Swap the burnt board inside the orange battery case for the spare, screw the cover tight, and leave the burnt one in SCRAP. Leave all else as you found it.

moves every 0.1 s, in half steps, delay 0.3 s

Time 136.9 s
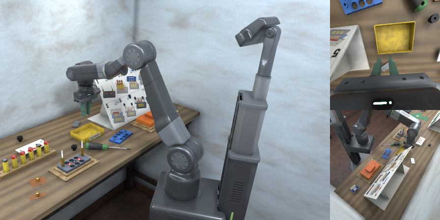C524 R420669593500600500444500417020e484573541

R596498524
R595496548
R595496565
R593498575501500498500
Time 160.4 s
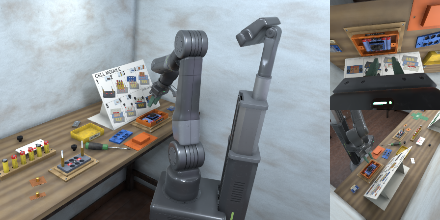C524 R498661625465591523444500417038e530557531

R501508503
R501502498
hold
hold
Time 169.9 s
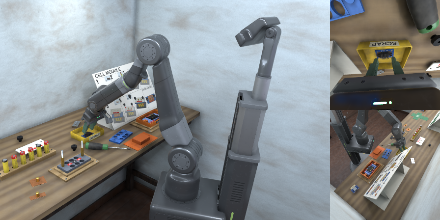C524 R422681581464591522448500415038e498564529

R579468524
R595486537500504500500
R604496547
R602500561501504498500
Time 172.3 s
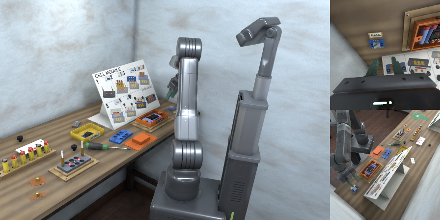C524 R523668670466590528435500424038e533572571

hold
hold
hold
hold
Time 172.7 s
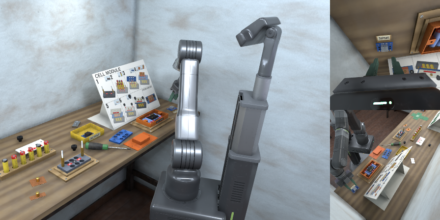C524 R527673674466590528435500424038e534575576

hold
R496498498
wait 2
R499498497
hold
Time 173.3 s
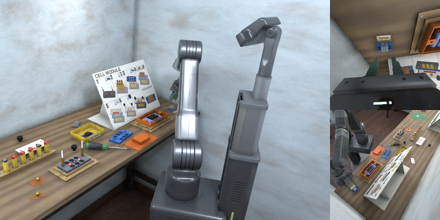C524 R526673674467590529435500424038e534575576

R499500497
R499510497
R501520498
R501532498
R500540496500502500500
R500536496
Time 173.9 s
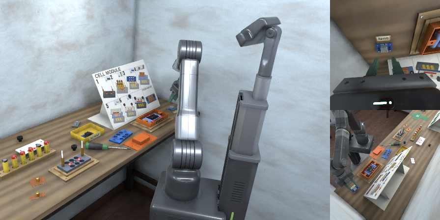C524 R526674674467590529435500424038e534575576

R499526497
R500514500
R501508498
hold
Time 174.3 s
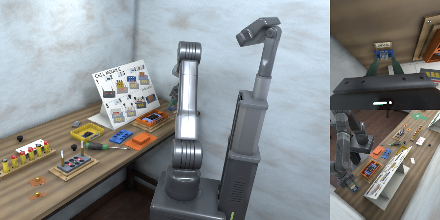C524 R526682674467590529434500425038e534578579

hold
R498498499500500500462
hold
hold
hold
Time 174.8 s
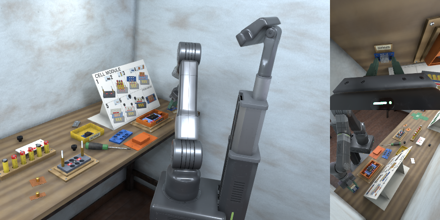C524 R526684674467590529434500425038e534578580

hold
hold
hold
hold
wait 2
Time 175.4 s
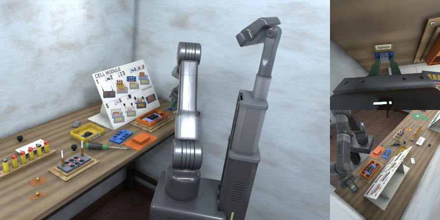C524 R526684674467590529434500425021e534578580

R499488497
R500476496
R497460492
R493448486
R482444471500498500500
R471450454500496500500
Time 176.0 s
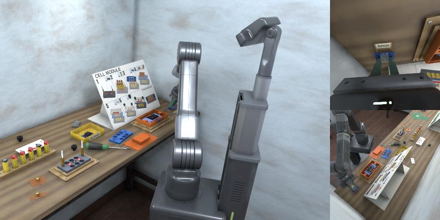C524 R526681674467590529434500425021e534577579

R458462433500494500500
R447476418500492500500
R441486407500492500500
R439492401498490499500
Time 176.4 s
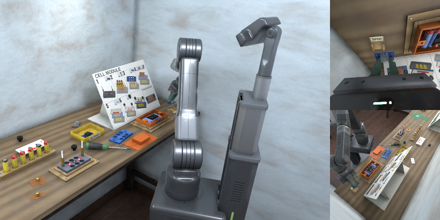C524 R522670668466590529435500424021e532571570

R440498404498492499500
R446506415499494502500
R457514431499494502500
R467518448
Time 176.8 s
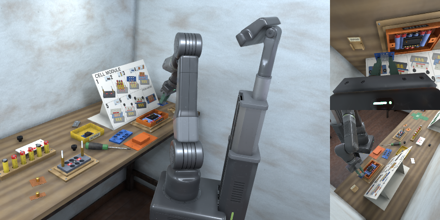C524 R510667648465590526440500420021e529563553

R481518468500498500500
R490516483
hold
hold
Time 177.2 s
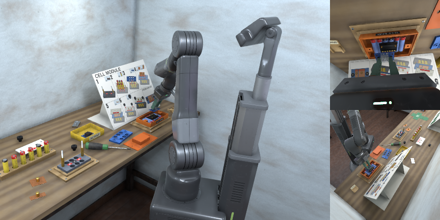C524 R500670632464590525443500418021e527560544

R501498498
hold
R501500498
R501506498
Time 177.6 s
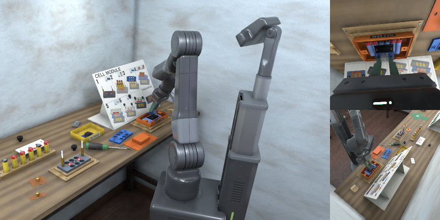C524 R498672631464590525444500417021e527560544

R501512498
R501516498
R499516497
R499514497
R501512498
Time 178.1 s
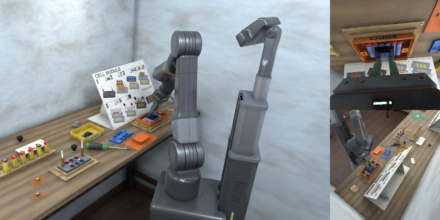C524 R499674630463590525444500417021e527561544

R501510498
R498508499
hold
hold
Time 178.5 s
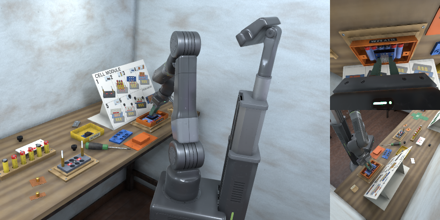C524 R499677630464590525444500417021e526561547

R499508497
R499510497
R499514497
R499518497
R499522497
R499522497
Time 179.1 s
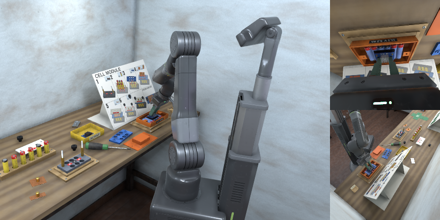C524 R499677630463590525444500417021e526561547

hold
R499522497
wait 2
R499512497
R499502497496500498517
R499500497
hold
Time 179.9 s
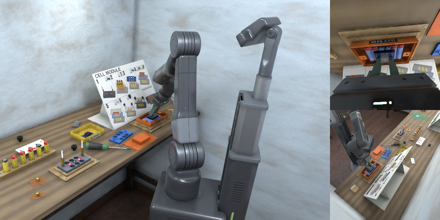C524 R499677630463589526444500417021e526562547

hold
hold
hold
hold
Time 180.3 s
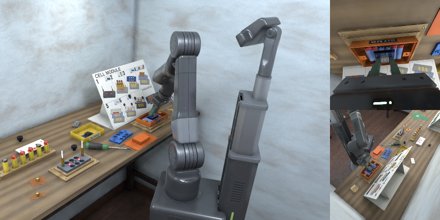C524 R499678630463590525444500417037e526562547

hold
R500488500
R499476497
R498462488
R496452479503500499540
R490456455501500498540
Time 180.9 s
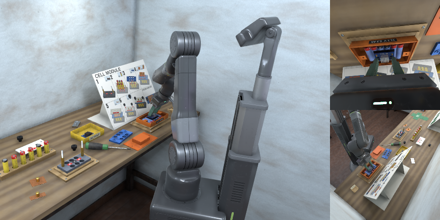C524 R499677631463590524444499417038e526561547

R486468429499500497540
R481482404499500497540
R477494387497500497500
R476500380
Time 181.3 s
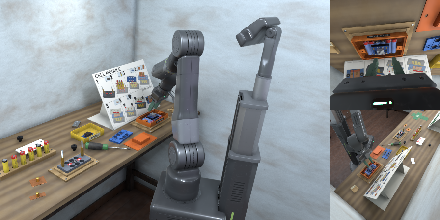C524 R497668625464590525444500417050e528558537

R476504380497498497500
R478512390
R480522405498500499500
R486532429
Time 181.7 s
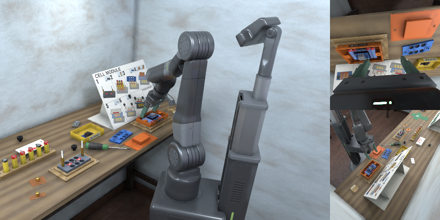C524 R492665602466591524443500418090e535556517

R490538451498500499500
R494532472
R497522486
R498512495
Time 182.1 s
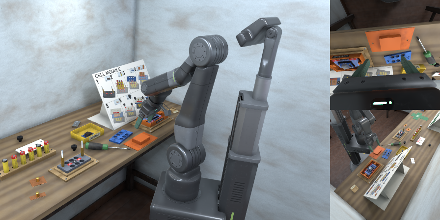C524 R489669582467592523443501417090e543556507

hold
hold
hold
hold
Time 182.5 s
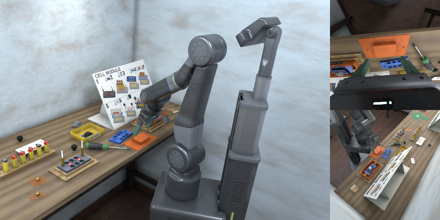C524 R488675577468592523443500418090e542556509

hold
R500502500
hold
R500500500
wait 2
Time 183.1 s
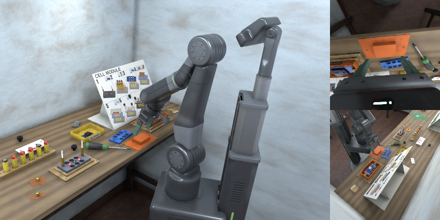C524 R488676577468592522444500417090e542556509

R500508500
R500520500
R500532500
R500540500
R500536500
R500528500
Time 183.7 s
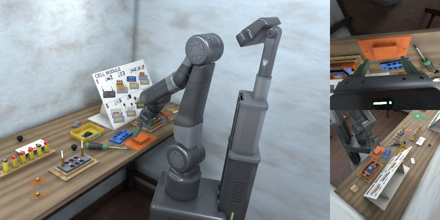C524 R488679577468592522444500417090e540556511

R501518498
R500510500
hold
R498500499
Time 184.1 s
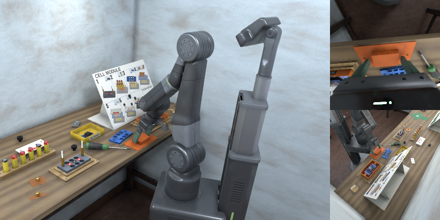C524 R488686577468592522443500417090e533556517

R499500497500500500478
hold
hold
R500498500
